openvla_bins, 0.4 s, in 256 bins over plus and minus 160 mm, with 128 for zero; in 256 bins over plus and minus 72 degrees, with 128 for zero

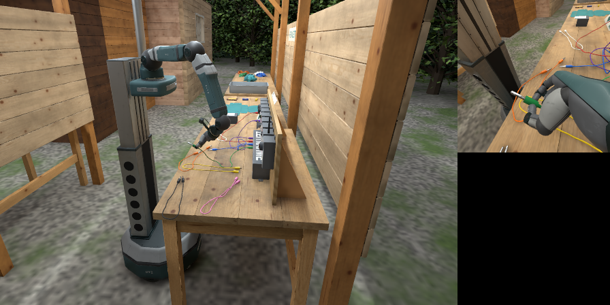R -179 -19 1416, -67 73 11, 0 -14 99, 1, tips 17 34 106, 18 57 108, 7 44 63. Base. Camera 1509, 1 -92 -39

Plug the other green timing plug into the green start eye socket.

160 50 153 87 151 149 0 128 128 128 128 128 128 128 128 128 128 128 128
